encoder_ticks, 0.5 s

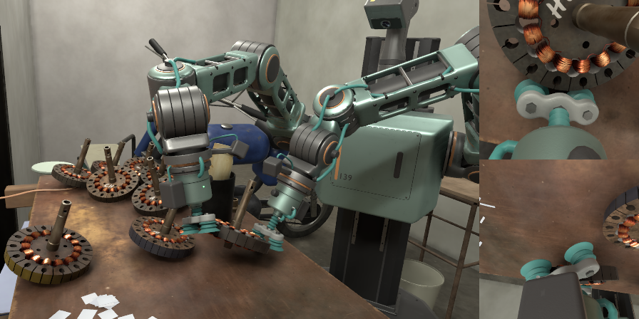R joints 125 -2 -6 54 -48 -65 61, 681 -156 744, -1 22 -98, -30 -93 -21, 40. L joints 130 -6 58 92 41 -12 165, 560 -105 704, 40 -26 -88, -50 -87 3, 40. Torso joints 325. Camera 1103 121 995, -86 -45 -24, -48 88 6
3472,2027,1981,2661,1497,1311,2738,40,3526,1982,2704,3096,2511,1916,3925,40,325

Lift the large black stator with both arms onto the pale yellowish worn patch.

3477,2044,2021,2642,1502,1262,2759,40,3554,1996,2714,3068,2514,1870,3900,40,325
